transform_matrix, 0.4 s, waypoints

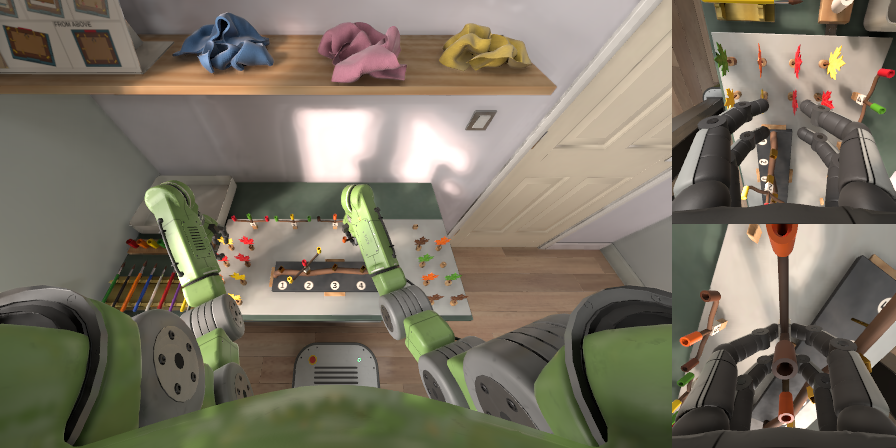R 520 -73 942, 8 -5 -100, -85 -52 -4, 6, tips 19 -10 145, 18 12 145, -18 4 146, -18 -5 146. L 440 391 1013, 0 0 -100, 100 0 0, 34, tips 18 25 147, 18 -25 147, -18 -25 147, -18 25 147. Base. Head 0 57. Camera 104 1 1679, 54 0 -84, 0 -100 0
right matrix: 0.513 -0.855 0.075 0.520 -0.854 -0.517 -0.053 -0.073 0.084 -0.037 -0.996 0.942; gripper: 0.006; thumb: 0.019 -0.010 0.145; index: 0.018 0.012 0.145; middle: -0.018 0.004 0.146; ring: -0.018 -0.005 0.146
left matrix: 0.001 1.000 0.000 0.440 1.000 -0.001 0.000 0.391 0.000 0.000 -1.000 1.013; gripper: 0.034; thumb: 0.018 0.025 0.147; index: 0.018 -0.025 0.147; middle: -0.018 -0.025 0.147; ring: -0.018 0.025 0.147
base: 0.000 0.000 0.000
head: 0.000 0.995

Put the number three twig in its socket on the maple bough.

right matrix: 0.785 -0.616 0.060 0.447 -0.615 -0.787 -0.041 -0.022 0.072 -0.005 -0.997 0.964; gripper: 0.000; thumb: 0.019 0.017 0.130; index: 0.018 -0.025 0.122; middle: -0.018 -0.034 0.117; ring: -0.018 0.032 0.118
left matrix: 0.001 1.000 0.001 0.439 1.000 -0.001 0.000 0.391 0.000 0.001 -1.000 1.013; gripper: 0.035
head: -0.001 0.996
